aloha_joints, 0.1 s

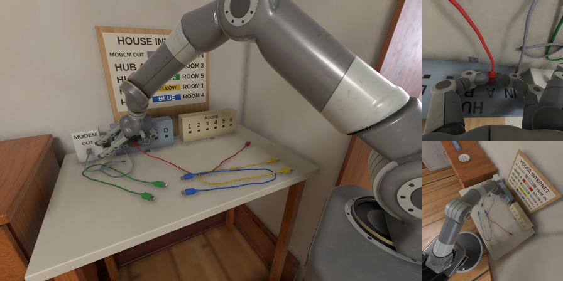R joints -5 46 0 77 -29 35 -60, 847 21 871, 48 -13 -87, 31 95 3, 12, tips 0 -20 157, 30 127 155, 0 15 160, -30 126 156. Torso joints 662. Base. Camera 164 402 1223, 55 -72 -42, -79 -61 1
[-0.083, 0.797, 0.006, 1.345, -0.509, 0.613, -1.051, 0.08, 0.000, -0.020, 0.157, 0.030, 0.127, 0.155, 0.000, 0.015, 0.160, -0.030, 0.126, 0.156, 0.662, 0.000, 0.000, 0.000]

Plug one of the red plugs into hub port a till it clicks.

[-0.089, 0.794, 0.001, 1.352, -0.509, 0.611, -1.041, 0.10, 0.000, -0.023, 0.157, 0.030, 0.127, 0.155, 0.000, 0.018, 0.160, -0.030, 0.126, 0.156, 0.662, 0.000, 0.000, 0.000]
